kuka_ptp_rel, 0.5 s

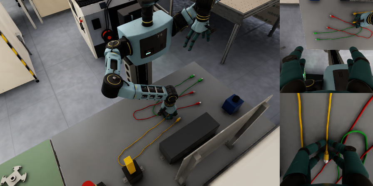R joints 97 36 -115 105 -90 68 56, 439 -121 15, 0 0 -100, -98 -22 0, 2, tips 19 -9 131, 19 10 131, -19 14 131, -19 -14 131. L joints 151 44 -107 113 -40 99 -24, 318 143 366, 0 0 -100, 0 -100 0, 112, tips 19 66 131, 19 -66 131, -19 -66 131, -19 66 131. Torso joints 693. Base. Camera 846 -512 966, -54 28 -79, 53 84 -6

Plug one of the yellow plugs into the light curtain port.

R: PTP_REL {A1 -0.03, A2 -0.01, A3 0.01, A4 -0.09, A5 0.03, A6 0.00, A7 -0.08}
R: GRIP(0.0)
R: SET_thumb({thumb_x 0.0, thumb_y 5.5, thumb_z -0.2})
R: SET_index({index_x 0.0, index_y 0.9, index_z -0.2})
L: PTP_REL {A1 -0.05, A2 -0.07, A3 -0.02, A4 -0.10, A5 -0.03, A6 0.00, A7 -0.05}
